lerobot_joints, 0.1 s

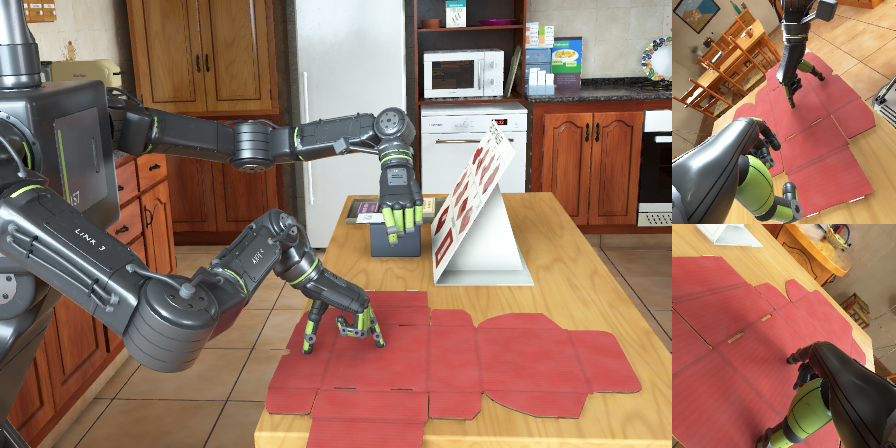R joints 56 17 -78 100 23 -81 70, 479 26 13, 0 2 -100, 99 16 1, 71, tips 15 -13 122, 15 104 124, 6 43 75, -10 40 67, -22 39 59. L joints 68 39 -55 62 100 -87 -71, 560 240 114, 1 -1 -100, -3 100 -1, 29, tips 16 -16 107, 16 -77 108, 6 -44 75, -10 -40 66, -21 -39 60. Torso joints 471. Base. Camera 545 -1081 518, -6 96 -27, 100 5 -4
{"right_j1.pos": 55.7, "right_j2.pos": 16.9, "right_j3.pos": -78.1, "right_j4.pos": 100.0, "right_j5.pos": 23.2, "right_j6.pos": -81.2, "right_j7.pos": 69.8, "right_grip.pos": 74, "right_thumb_x.pos": 15.1, "right_thumb_y.pos": -12.7, "right_thumb_z.pos": 122.4, "right_index_x.pos": 15.2, "right_index_y.pos": 103.8, "right_index_z.pos": 124.3, "right_middle_x.pos": 6.1, "right_middle_y.pos": 43.3, "right_middle_z.pos": 74.6, "right_ring_x.pos": -9.9, "right_ring_y.pos": 39.8, "right_ring_z.pos": 66.7, "right_little_x.pos": -21.6, "right_little_y.pos": 38.6, "right_little_z.pos": 59.5, "left_j1.pos": 67.8, "left_j2.pos": 38.7, "left_j3.pos": -54.9, "left_j4.pos": 61.5, "left_j5.pos": 100.1, "left_j6.pos": -86.6, "left_j7.pos": -71.2, "left_grip.pos": 30, "left_thumb_x.pos": 16.1, "left_thumb_y.pos": -16.5, "left_thumb_z.pos": 107.0, "left_index_x.pos": 15.9, "left_index_y.pos": -77.0, "left_index_z.pos": 107.9, "left_middle_x.pos": 6.0, "left_middle_y.pos": -43.5, "left_middle_z.pos": 74.6, "left_ring_x.pos": -9.9, "left_ring_y.pos": -40.2, "left_ring_z.pos": 65.9, "left_little_x.pos": -21.1, "left_little_y.pos": -38.7, "left_little_z.pos": 59.9, "t1.pos": 471.4, "forward.pos": 0.0, "left.pos": 0.0, "turn_left.pos": 0.0}

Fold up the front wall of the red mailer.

{"right_j1.pos": 54.6, "right_j2.pos": 17.3, "right_j3.pos": -78.9, "right_j4.pos": 101.2, "right_j5.pos": 23.0, "right_j6.pos": -81.8, "right_j7.pos": 70.1, "right_grip.pos": 62, "right_thumb_x.pos": 16.2, "right_thumb_y.pos": -7.7, "right_thumb_z.pos": 123.7, "right_index_x.pos": 16.2, "right_index_y.pos": 91.8, "right_index_z.pos": 127.1, "right_middle_x.pos": 6.1, "right_middle_y.pos": 43.3, "right_middle_z.pos": 74.5, "right_ring_x.pos": -9.7, "right_ring_y.pos": 39.7, "right_ring_z.pos": 67.0, "right_little_x.pos": -21.5, "right_little_y.pos": 38.6, "right_little_z.pos": 59.7, "left_j1.pos": 67.8, "left_j2.pos": 38.6, "left_j3.pos": -54.9, "left_j4.pos": 61.4, "left_j5.pos": 100.0, "left_j6.pos": -86.6, "left_j7.pos": -71.3, "left_grip.pos": 31, "left_thumb_x.pos": 16.2, "left_thumb_y.pos": -16.4, "left_thumb_z.pos": 106.9, "left_index_x.pos": 15.1, "left_index_y.pos": -77.4, "left_index_z.pos": 107.6, "left_middle_x.pos": 6.1, "left_middle_y.pos": -43.5, "left_middle_z.pos": 74.5, "left_ring_x.pos": -10.0, "left_ring_y.pos": -40.4, "left_ring_z.pos": 66.4, "left_little_x.pos": -20.9, "left_little_y.pos": -38.7, "left_little_z.pos": 59.9, "t1.pos": 471.1, "forward.pos": 0.0, "left.pos": -0.1, "turn_left.pos": 0.0}
